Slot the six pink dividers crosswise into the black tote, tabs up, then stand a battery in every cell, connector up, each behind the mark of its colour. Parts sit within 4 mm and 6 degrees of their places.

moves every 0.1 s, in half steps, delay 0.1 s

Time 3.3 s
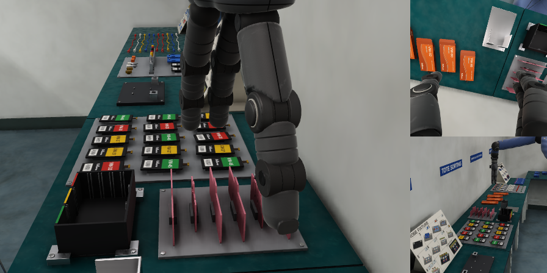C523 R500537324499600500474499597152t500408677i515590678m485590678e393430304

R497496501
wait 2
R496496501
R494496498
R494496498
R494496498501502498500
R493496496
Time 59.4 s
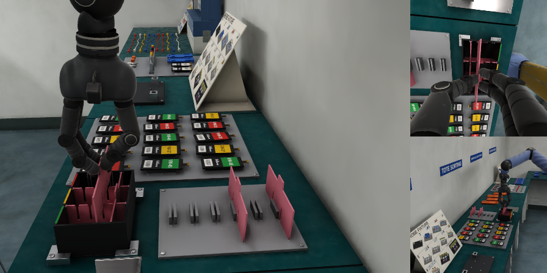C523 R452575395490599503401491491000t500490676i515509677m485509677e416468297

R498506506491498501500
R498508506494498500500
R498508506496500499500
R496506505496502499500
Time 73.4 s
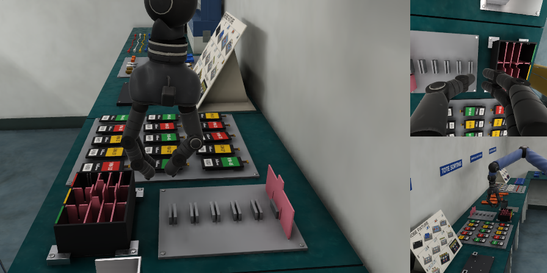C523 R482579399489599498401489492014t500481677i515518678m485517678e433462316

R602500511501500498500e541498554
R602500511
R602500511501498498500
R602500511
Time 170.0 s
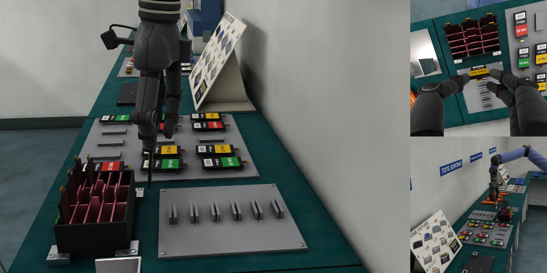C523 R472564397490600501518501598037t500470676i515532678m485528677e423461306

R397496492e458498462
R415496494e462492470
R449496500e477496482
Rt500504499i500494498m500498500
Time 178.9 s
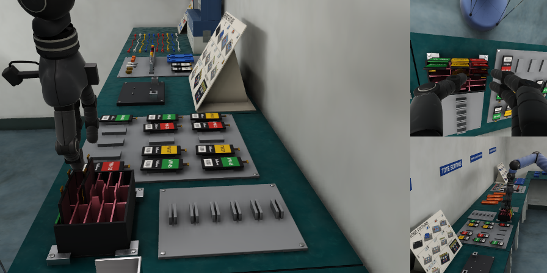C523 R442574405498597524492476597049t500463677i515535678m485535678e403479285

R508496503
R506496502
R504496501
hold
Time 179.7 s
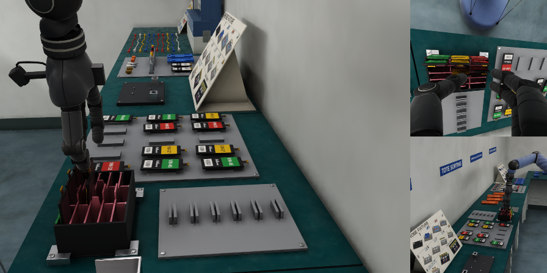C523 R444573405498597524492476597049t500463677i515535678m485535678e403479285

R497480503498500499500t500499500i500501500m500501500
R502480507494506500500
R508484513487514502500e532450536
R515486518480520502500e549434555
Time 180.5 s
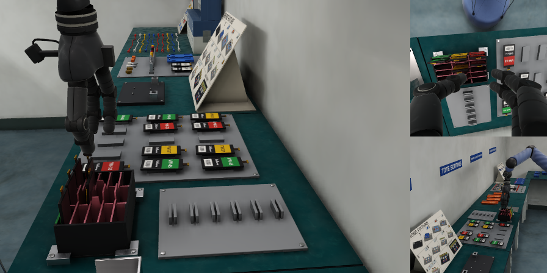C523 R448568409500600506511494599051t500462677i515536678m485536678e419459304

R501494504
R498496499
hold
hold
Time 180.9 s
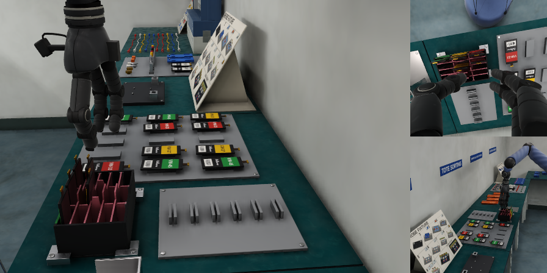C523 R449567409500600502514498599051t500462677i515536678m485536678e420457307

hold
hold
hold
hold
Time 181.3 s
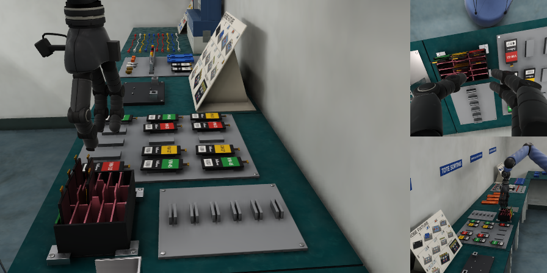C523 R449567409500600502514498599051t500462677i515536678m485536678e421457307

hold
R494504487515502501500t500501500i500499500m500499500e457530447
R491514476527502503500e425558409
R491522476523500501500e440572421
R495526490510500501500e478556459
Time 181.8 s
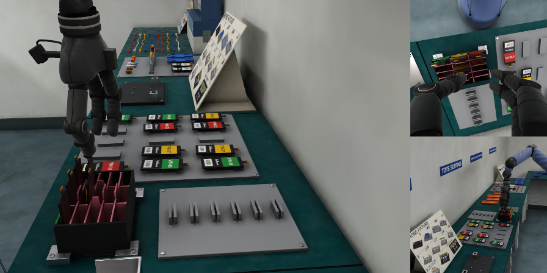C523 R448570406499599513515487598049t500463677i515535678m485535678e413462298

R499520502502500501500e497532484
R499508504e498514493
R496502501e493510489
R494500500e494508492
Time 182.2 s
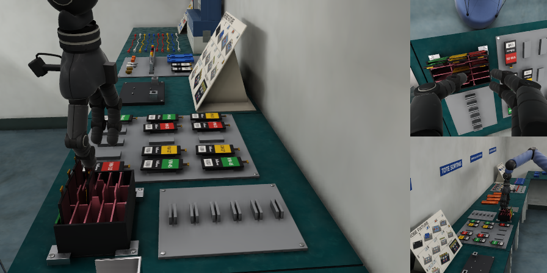C523 R448574406499599515515485598049t500464677i515535678m485535678e411469293

hold
R497500501
hold
hold
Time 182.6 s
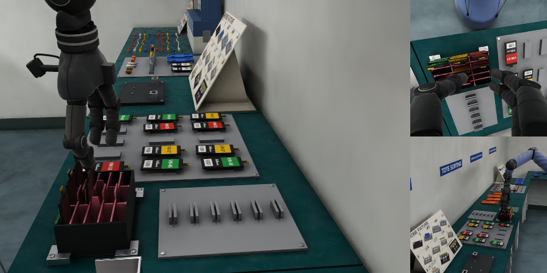C523 R448574405499599515515485598048t500464676i515535678m485535678e411468293

R493500502
R489500501t500498501
R485500499
R485500499
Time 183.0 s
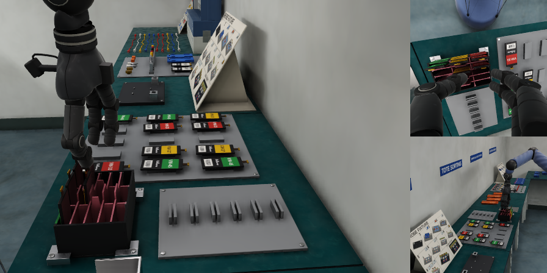C523 R447574405499599515515485598048t500464676i515535678m485535678e411469293

R487500500
R489500501
R493500502502500501500t500497500
hold
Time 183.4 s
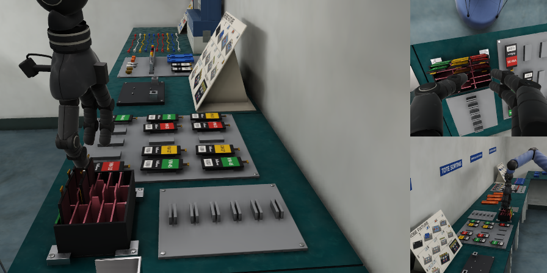C523 R445574405499599515515485598048t500464677i515535678m485535678e410469293

hold
hold
R497498501
hold
R497496501t500498501
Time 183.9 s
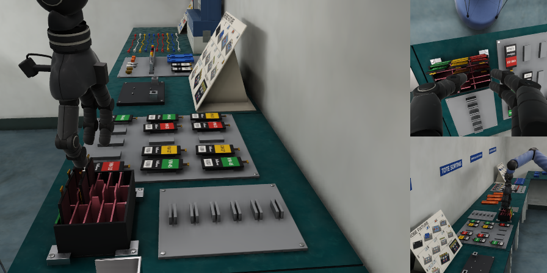C523 R445574405498599516515485598049t500463676i515535678m485535678e409470292

hold
R497494501
R497490501t500498501i500501500m500501500
R502480507494500498500t500499500
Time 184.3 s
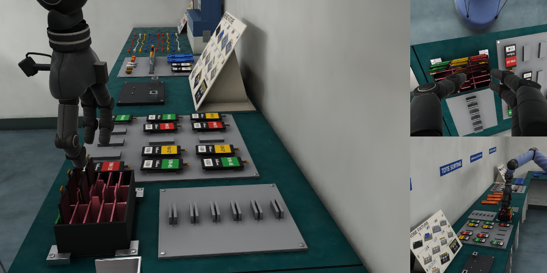C523 R445573405498599516515485598050t500462677i515535678m485535678e409470292

R509472516488500498500t500501500
R517472525482500498500t500501499e545434562
R521478526479500499500e550430576
R513486517485500499500
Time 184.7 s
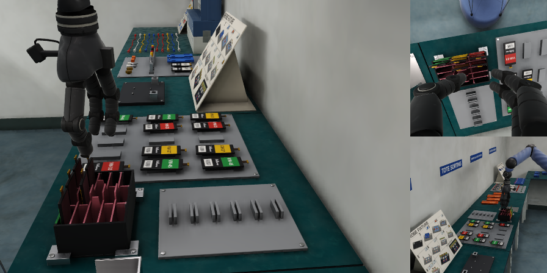C523 R448568409499600504515496599051t500462677i515536678m485536678e418457305

R504492508
R496496499
hold
hold
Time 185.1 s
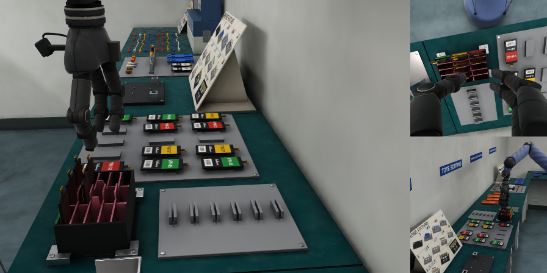C523 R449567409499600502515498599051t500462676i515536678m485536678e419455307

hold
hold
hold
hold
R492502542500498500500
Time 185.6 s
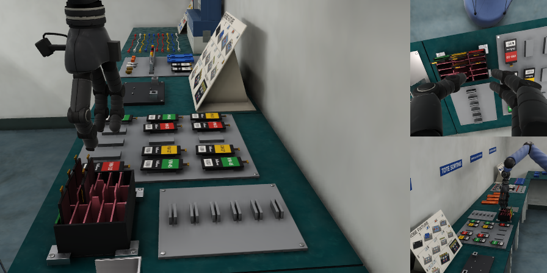C523 R449567409499600502515498599051t500462676i515536678m485536678e420455307

R488508585501496498500e553472573
R486512609498494499500e568464599
R485512611500494500500e564474602
R483516611502494501500e561484601
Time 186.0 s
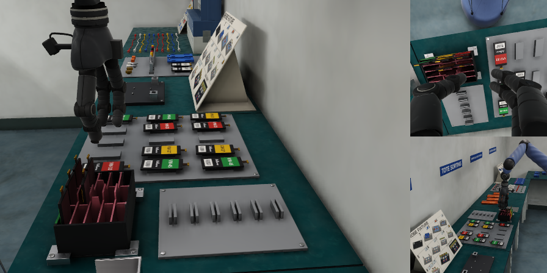C523 R448569423500600501512499599051t500462676i515536678m485536678e430449321

R482520608503494499500e558490602
R482522608503494499500e557496606
R485522611502494501500e554502607
R485522611502496501500e549506610
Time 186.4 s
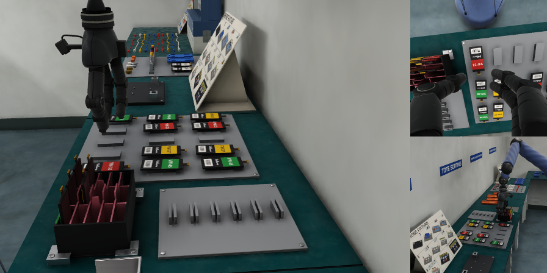C523 R445574446500600501508499600051t500462676i515536678m485536678e443444346

R483524611502496501500e543510610
R484522609503494499500e537512608
R484522609503494499500e533514608
R486522609503494499500e528516609
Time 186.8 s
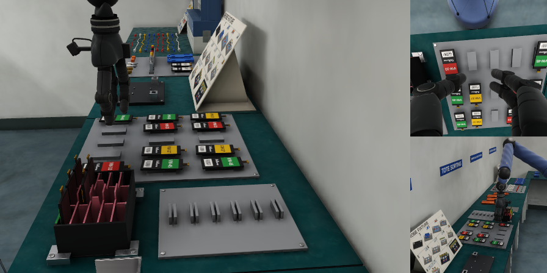C523 R443579469500600501504499600051t500462676i515536678m485536678e453445372

R486524609503494499500e524520610
R484524609502494501500e518522608
R484522609502494501500e513522606
R484524609501494498500
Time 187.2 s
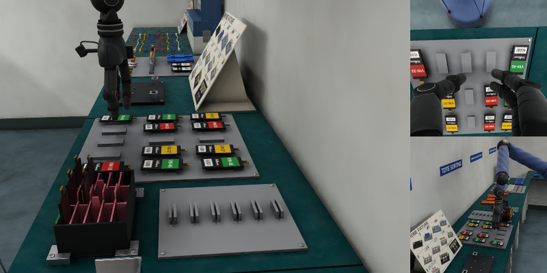C523 R441584492500600501500499600051t500462676i515536678m485536678e458447397

R487522607
R486520597503496499500e501526589
R488516578503496499500e500522570
R493508544e500514538
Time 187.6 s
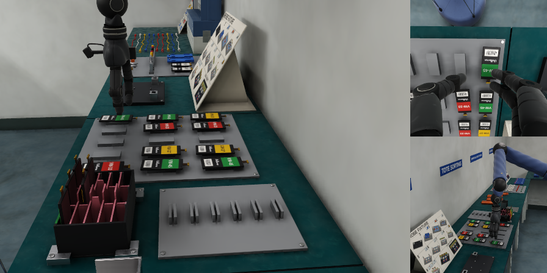C523 R438590516500600501496499600051t500462676i515536678m485536678e459453423

hold
hold
R498498499
hold
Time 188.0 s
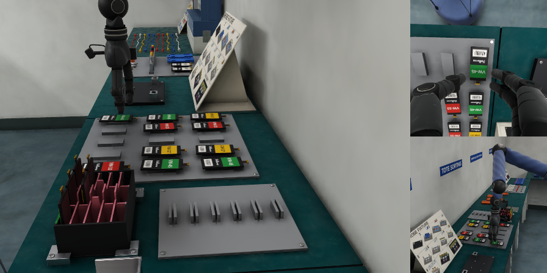C523 R438591520500600502496498600051t500462676i515536678m485536678e459453425

hold
hold
hold
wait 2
R497516501
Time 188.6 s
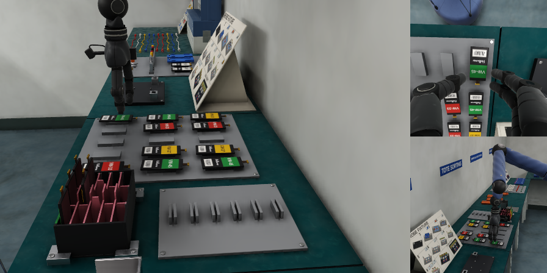C523 R438591520500600502496498600051t500462676i515536678m485536678e459453425

R497534501
R497542501
R497538501
R497526501e506518506
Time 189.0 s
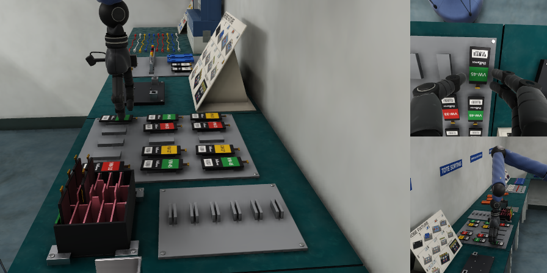C523 R438597520500600502496498600051t500462676i515536678m485536678e460458426

R497512501
hold
hold
Rt500504500i500495500m500496500
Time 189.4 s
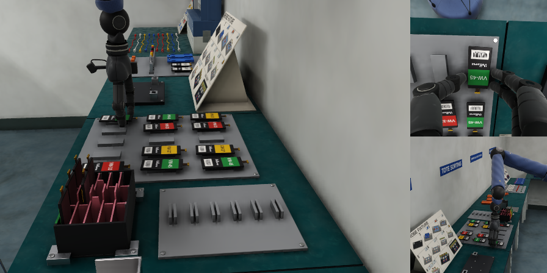C523 R438601520500600502496498600051t500462676i515536678m485536678e461460427

Rt500511500i500490500m500490500
Rt500503500i500497500m500498500
Rt500505499i500496499m500496499
Rt500509497i500493498m500493498
Ri500493498
